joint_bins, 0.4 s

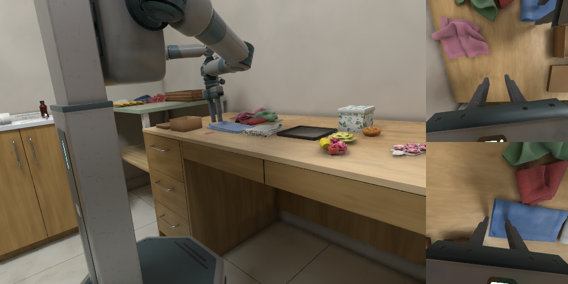R joints 71 -15 -89 63 70 -94 82, 553 197 765, -1 -13 -99, -6 -99 13, 47. L joints 84 48 -85 78 84 -85 -56, 715 395 886, 8 -1 -100, -99 -6 -8, 45. Torso joints 667. Base. Camera -282 -832 962, 60 77 -23, 77 -63 -9

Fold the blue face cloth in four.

125 126 127 123 126 131 126 94 128 125 128 122 128 127 114 90 128 128 128 128
